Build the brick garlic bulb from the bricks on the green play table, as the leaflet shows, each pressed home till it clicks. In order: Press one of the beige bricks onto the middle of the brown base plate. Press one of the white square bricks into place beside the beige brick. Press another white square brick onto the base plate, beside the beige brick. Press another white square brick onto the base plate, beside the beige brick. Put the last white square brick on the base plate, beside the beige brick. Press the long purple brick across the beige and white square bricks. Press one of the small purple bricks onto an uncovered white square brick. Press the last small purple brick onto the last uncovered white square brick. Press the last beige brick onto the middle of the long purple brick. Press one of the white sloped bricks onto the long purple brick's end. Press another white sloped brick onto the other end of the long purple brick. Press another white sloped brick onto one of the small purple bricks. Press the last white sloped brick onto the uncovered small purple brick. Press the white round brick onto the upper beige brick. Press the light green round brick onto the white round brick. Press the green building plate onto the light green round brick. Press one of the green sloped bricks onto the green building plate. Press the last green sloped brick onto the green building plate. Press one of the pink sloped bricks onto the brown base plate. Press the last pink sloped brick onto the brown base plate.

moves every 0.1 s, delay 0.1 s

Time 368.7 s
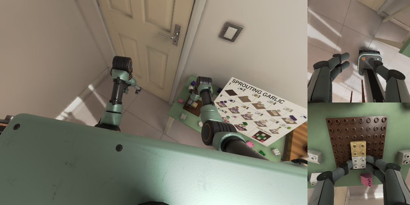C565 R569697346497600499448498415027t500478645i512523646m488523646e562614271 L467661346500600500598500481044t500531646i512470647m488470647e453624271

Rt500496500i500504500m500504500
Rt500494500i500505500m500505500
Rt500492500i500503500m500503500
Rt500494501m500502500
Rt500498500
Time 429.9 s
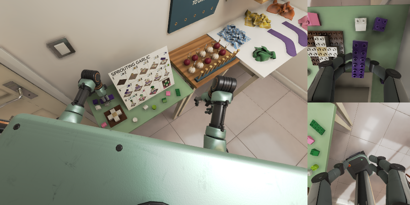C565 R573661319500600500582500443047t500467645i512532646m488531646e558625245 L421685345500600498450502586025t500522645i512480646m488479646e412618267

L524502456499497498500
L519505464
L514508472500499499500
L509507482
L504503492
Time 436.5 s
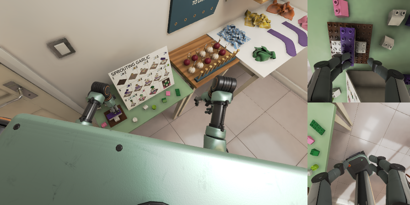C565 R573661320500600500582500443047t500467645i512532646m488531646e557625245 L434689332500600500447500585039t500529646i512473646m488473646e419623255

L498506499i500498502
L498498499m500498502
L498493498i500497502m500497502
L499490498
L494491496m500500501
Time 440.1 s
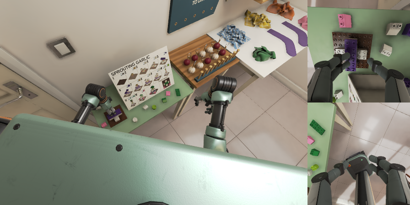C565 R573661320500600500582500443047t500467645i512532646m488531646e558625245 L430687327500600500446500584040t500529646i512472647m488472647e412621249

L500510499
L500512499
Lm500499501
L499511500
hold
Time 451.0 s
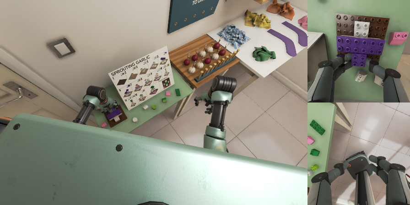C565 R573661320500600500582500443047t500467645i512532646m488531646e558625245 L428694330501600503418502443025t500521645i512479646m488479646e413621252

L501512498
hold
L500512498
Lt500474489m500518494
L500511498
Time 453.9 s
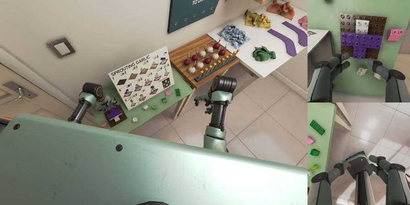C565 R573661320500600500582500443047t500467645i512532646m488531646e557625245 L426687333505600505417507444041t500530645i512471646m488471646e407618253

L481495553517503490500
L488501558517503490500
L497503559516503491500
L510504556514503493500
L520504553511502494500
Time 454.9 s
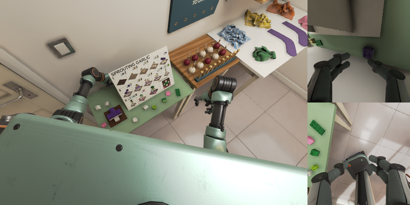C565 R573661319500600500582500443047t500467645i512532646m488531646e557625244 L431686385531585543420547463041t500530645i512471646m488471646e418615284

L505499502501500500500
hold
hold
hold
hold
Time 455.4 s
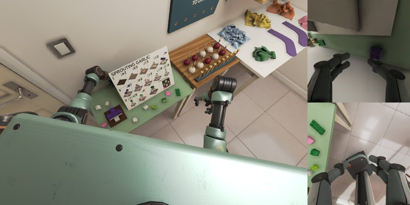C565 R573661319500600500582500443047t500467645i512532646m488531646e558625244 L435687388531585543420548464041t500530645i512471646m488471646e421615286

hold
L499505499
L499511498
L500512498
L500509498
L500506498
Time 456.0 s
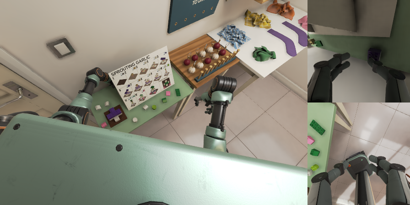C565 R573661319500600500582500443047t500467645i512532646m488531646e558625244 L434691388531585543420548464041t500530645i512471646m488471646e422614287

L500503499
L499502498t500501501
L498501496
L493501491t500503502
L489501486
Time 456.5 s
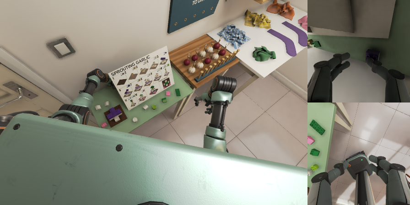C565 R573661319500600500582500443047t500467645i512532646m488531646e557625245 L434692388531584544420548464039t500527645i512471646m488471646e422614288

L485500481t500505501
L482500479t500506501
L480501478t500507501
L481501479
L482501479t500507501
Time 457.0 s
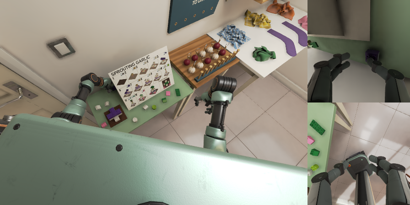C565 R573661319500600500582500443047t500467645i512532646m488531646e558625245 L426692380531584544420548464039t500528645i512471646m488471646e414616279

L483501480
L486502483
L488502486
L493501491t500507502
L497499495
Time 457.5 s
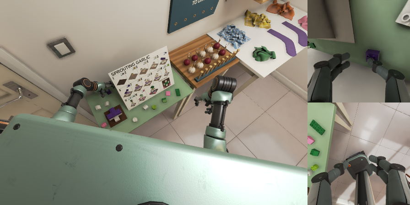C565 R573661320500600500582500443047t500467645i512532646m488531646e558625245 L418692371531584544420548464040t500529645i512471646m488471646e407615271

L499494497t500507502
L499490498499500501500t500507501
L499488498494499505500t500503500
L498490497489498509500t500497499
L497494497487498511500t500495499
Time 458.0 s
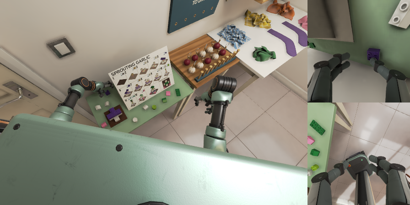C565 R573661319500600500582500443047t500467645i512532646m488531646e558625245 L417689370528587541419544462047t500536647i512471646m488471646e405614270

L496498497487498511500t500495499
L496501497486498512500
L496503496486497512500
L496504496486497512500
L496504496487498511500
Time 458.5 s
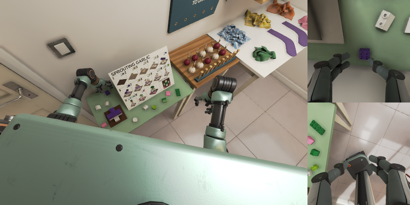C565 R573661319500600500582500443047t500467645i512532646m488531646e558625245 L414689368508598518414516451042t500531646i512471646m488471646e412615279

L498502497492499507500
hold
hold
hold
hold
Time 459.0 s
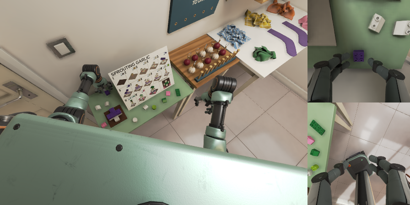C565 R573661319500600500582500443047t500467645i512532646m488531646e557625244 L412691367497600506414500448042t500531646i512471646m488471646e418614285

hold
hold
hold
hold
hold
L501508499500496500500
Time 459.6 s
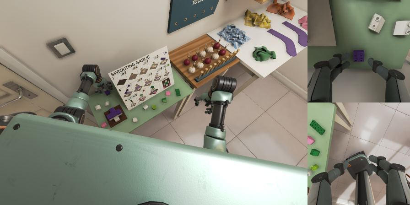C565 R573661319500600500582500443047t500467645i512532646m488531646e558625244 L412691367497600506414500449042t500531646i512471646m488471646e418614285

L501516500500493500500
L501517500500494500500
L500513500
L500509499
L501504499
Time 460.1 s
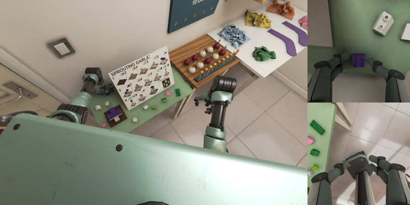C565 R573661319500600500582500443047t500467645i512532646m488531646e557625244 L412698367497600505418500442042t500531646i512471646m488471646e421613288

L501501499
hold
hold
Lt500495500i500505500m500504500
hold
Lt500495500m500504500
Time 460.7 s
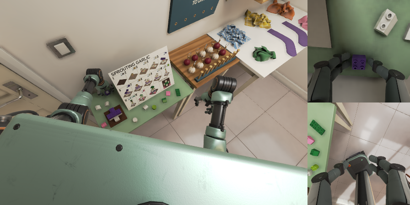C565 R573661319500600500582500443047t500467645i512532646m488531646e558625244 L413700367496600506418500442041t500530646i512472646m488472646e422613289

Lt500495500i500505500m500504500
Lt500495500i500505500m500504500
Lt500495500i500505500m500504500
Lt500500499i500499500m500504500
Lt500490497i500507498m500506499
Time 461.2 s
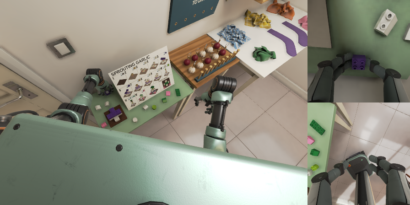C565 R573661319500600500582500443047t500467645i512532646m488531646e558625244 L413700367496600506418500442029t500523646i512478647m488477647e422613289

Lt500480492i500515495m500513496
Lt500472488i500521492m500519493
L500493497t500474488i500521492m500520492
L501482495i500522492m500521492
L503473486499501500500
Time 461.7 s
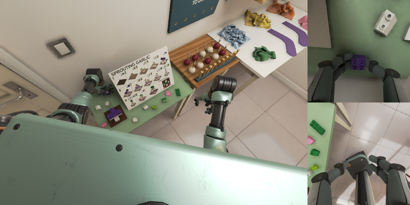C565 R573661319500600500582500443047t500467645i512532646m488531646e558625244 L413699367496600505418500442025t500521645i512478647m488478646e421613288

L506469474497501499500
L511470461495501499500
L516474453494502499500
L521479447495502498500
L526484447498501498500
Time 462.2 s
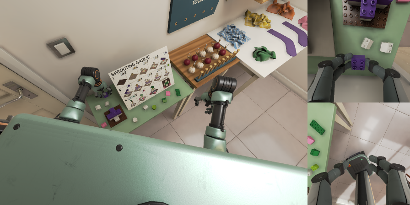C565 R573661319500600500582500443047t500467645i512532646m488531646e558625245 L417684351497600500417498444025t500521645i512478647m488478646e413617272

L530489446501501499500
L532495446504502499500
L530502451505502499500
L526507456505501499500
L520511465503500500500
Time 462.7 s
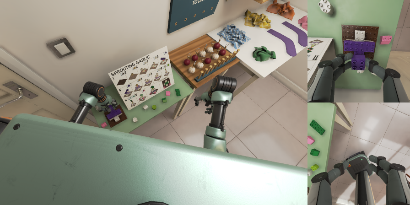C565 R573661320500600500582500443047t500467645i512532646m488531646e558625245 L432680324499600504415501447025t500521645i512478647m488478646e410620246

L514516476501500500500
L508514487
L503507495
L501501498
hold
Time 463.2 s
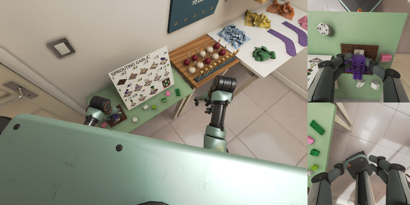C565 R573661320500600500582500443047t500467645i512532646m488531646e557625245 L438687313499600507415503447025t500521645i512478647m488478646e417621233

L500499499501500500500
hold
L500499499
hold
hold
hold
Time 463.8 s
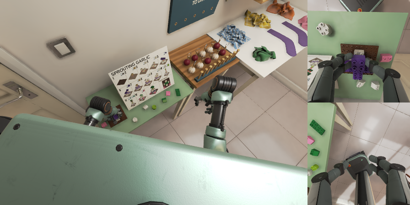C565 R573661320500600500582500443047t500467645i512532646m488531646e558625245 L438687313499600507415503447025t500521645i512478647m488478646e418621233

hold
L500503499500501500500
L500507499
L500509499500501500500
L500509500
L499507500
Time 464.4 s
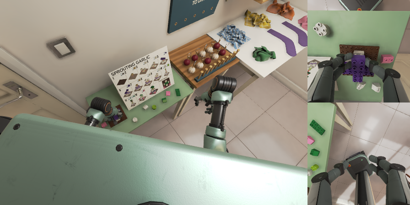C565 R573661320500600500582500443047t500467645i512532646m488531646e558625245 L438689313499600507415503448025t500521645i512478647m488478646e419621233

L499504501
L499502500
L500502500
L500502499
L500502499
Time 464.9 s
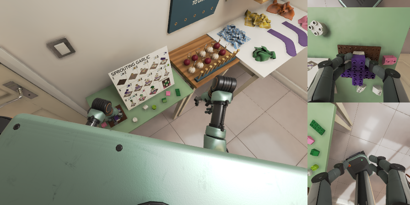C565 R573661320500600500582500443047t500467645i512532646m488531646e558625245 L438692314499600507415503448025t500521645i512478647m488478646e419622233

hold
Lt500476490
hold
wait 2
L500505500497500499500
L499509500495500497500
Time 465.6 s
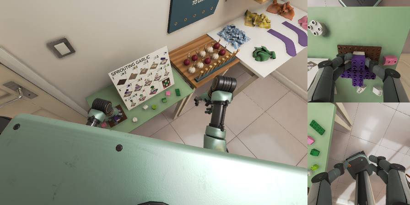C565 R573661320500600500582500443047t500467645i512532646m488531646e558625245 L438693314499600507415503448025t500521645i512478646m488478646e419622234

L499512500496500497500
L499512500
L499512499t500474488m500519493
hold
hold
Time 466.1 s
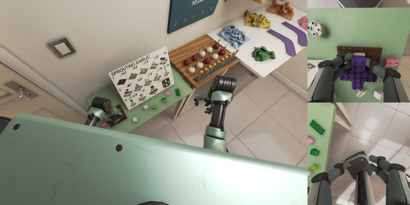C564 R572661320499600500582501443047t500467645i512532646m488531646e557625246 L437694315502600503414503448025t500521644i512479646m488479645e418622238

L499510499
L500505499502500502500
L500500498504500503500
L500499498
L500500499501499501500
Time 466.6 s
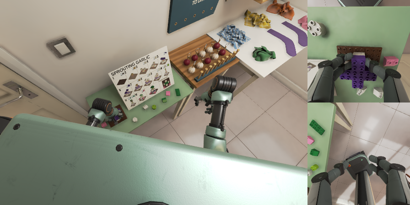C565 R573661320500600500582500443047t500467645i512532646m488531646e558625245 L438693314500600507414503449025t500521644i512479646m488479646e419622234

L500500499
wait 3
Lt500487495i500511497m500510497
Lt500499500i500501500m500501500
Lt500501500i500499500m500499500
Lt500502500i500497500m500497500
Lt500503500i500497500m500496500
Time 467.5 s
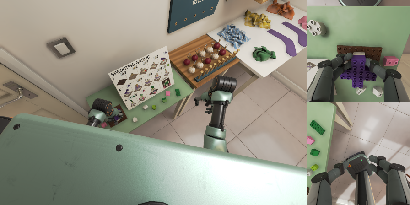C565 R573661320500600500582500443047t500467645i512532646m488531646e557625245 L438694314499600507415503448028t500523645i512477647m488477646e420622234

Lt500505500i500494500m500495500
Lt500506500
hold
Lt500502501i500499500
Lt500501501
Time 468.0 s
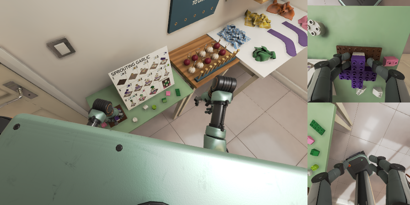C565 R573661320500600500582500443047t500467645i512532646m488531646e558625245 L438694314499600507415503448041t500529645i512471647m488472646e420622234

R504499495500491500500 L501493499
R510499487500476500500 L501483498
R514498481500464500500 L501472497499501500500
R515498479500459500500 L501463497497501500500
R514498482500458499500 L500458499496500499500
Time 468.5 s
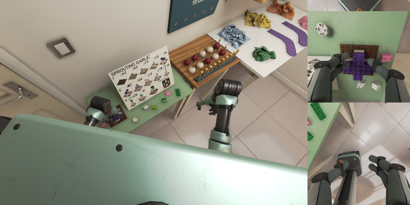C565 R577661314500600500598500478047t500467645i512532646m488531646e562626241 L438685313499600506414502449041t500530646i512471647m488472646e418621233

R513498484500458499500 L499459502496500499500
R512498485499457499500 L499463502496500500500
R512498486500457499500 L499470501
R512497486500457499500 L500479500
R513496486500458498500 L500490499
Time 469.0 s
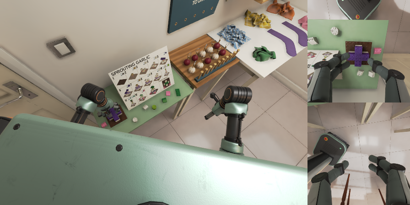C565 R584660306502600500584498554047t500467645i512532646m488531646e571626232 L438666314500600500414500448041t500530646i512471647m488472646e409619240

R513496486500457498500 L500497499
R512496486500458499500
R513497486500457499500
R513497486501457499500
R514497485501457500500
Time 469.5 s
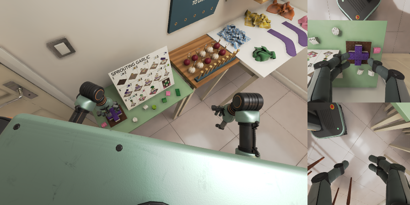C565 R591658299504600503520496598047t500467645i512532646m488531646e583624223 L438665314500600500414500448041t500530646i512471647m488472646e408618241

R515496484500457500500
R516496483500459499500
R516496482501461500500
R512497485501471500500
R506498492500486500500
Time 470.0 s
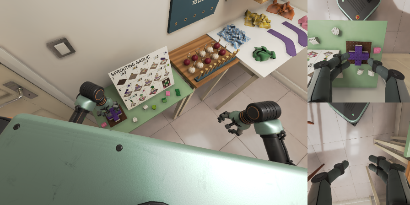C565 R599657291501600506448496585047t500467645i512532646m488532646e605612211 L438665314500600500414500448041t500530646i512471647m488472646e408618241

hold
R499499500500500500500
hold
R500499499
hold
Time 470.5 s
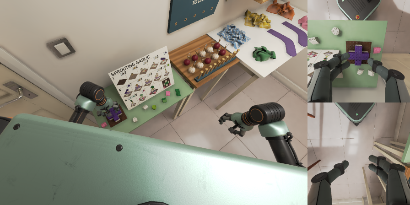C565 R599656290500600506442495581047t500467645i512532646m488532646e610607208 L438665314500600500414500448041t500530646i512471647m488472646e408618241

B500498503
B499493509
B499488516
B499483523
L502498498500500500500 B499479530
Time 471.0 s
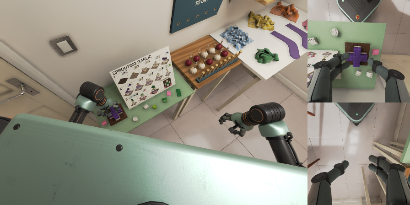C565 R600656290501600506442496582047t500467645i512532646m488532646e610607208 L438665314500600500414500448041t500530646i512471647m488472646e408618242

L501499499 B499473537
B499469543
B499465549
B499461556
B499457560
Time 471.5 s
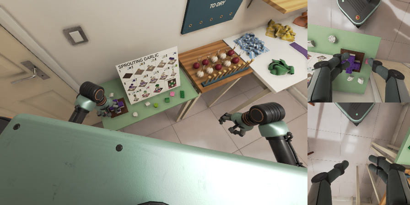C565 R600656290501600506442495582047t500467645i512532646m488532646e608607207 L438665314500600500414500448041t500530646i512471647m488472646e407618244

B499453565
B499451569
B499449572
B499445577
B499443581
